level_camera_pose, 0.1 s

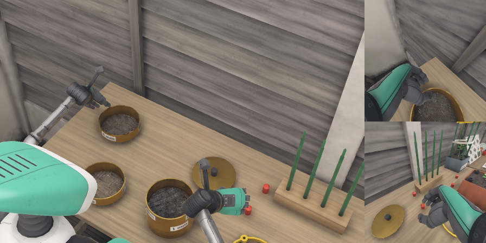R 165 1288 873, 0 79 61, 100 0 0, 30, tips 15 24 124, 21 69 125, 3 69 125, -13 70 122, -27 72 110. L -255 1377 1325, 56 80 20, 59 -21 -78, 25, tips 15 -27 125, 21 -67 125, 4 -67 126, -12 -68 122, -27 -70 110. Camera 1457, 1 74 67, 100 -2 0
R541822468500579561600500500030t500500500i500500500m500500500r500500500l500500500 L436844581556580520559479422025t500500500i500500500m500500500r500500500l500500500

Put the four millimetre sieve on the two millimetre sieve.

Ri500499500 L437851581556580520559478422016t500495500i500505500m500506500r500506500l500505500
